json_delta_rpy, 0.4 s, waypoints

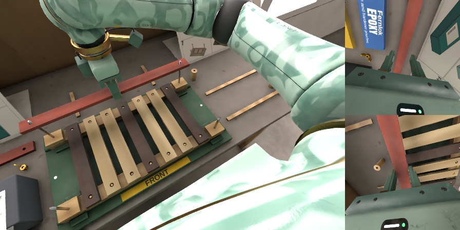R 477 -40 950, 0 1 -100, -100 1 0, 31. L 509 464 882, -1 0 -100, 100 -1 -1, 42. Base. Head -30 59. Camera 155 -34 1285, 45 -26 -86, -50 -87 0

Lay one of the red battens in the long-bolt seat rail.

{"right": {"position": {"x": -0.3, "y": 0.0, "z": -17.9}, "grip": 0.00}, "left": {"position": {"x": -0.2, "y": 0.1, "z": 0.0}}, "base": {"forward": 0.1, "left": 0.1, "turn_left": 0.0}}
